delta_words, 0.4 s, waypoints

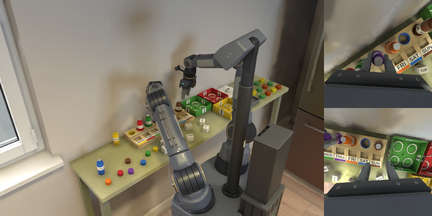R 118 891 1571, -13 99 9, 58 0 82, 42. L -54 957 1492, -2 93 37, 100 0 4, 32. Camera 1053, -1 53 85, 100 2 0

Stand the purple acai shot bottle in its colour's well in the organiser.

R tipaway 0 L left 1 down 6 near 1 close 3
